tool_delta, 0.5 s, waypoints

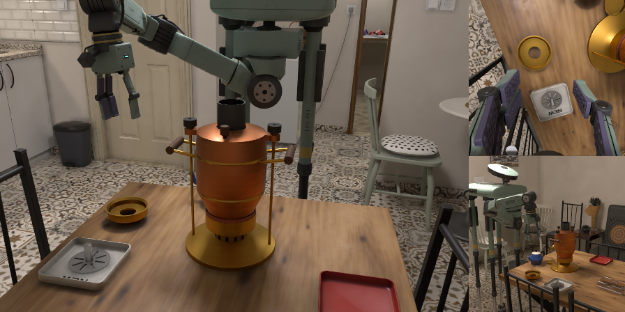R -254 242 924, 11 99 -3, 88 -11 -47, 64. Base. Camera 522, 0 35 94, 100 -1 0

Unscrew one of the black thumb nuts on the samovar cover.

R500577451506495615472 B500500500
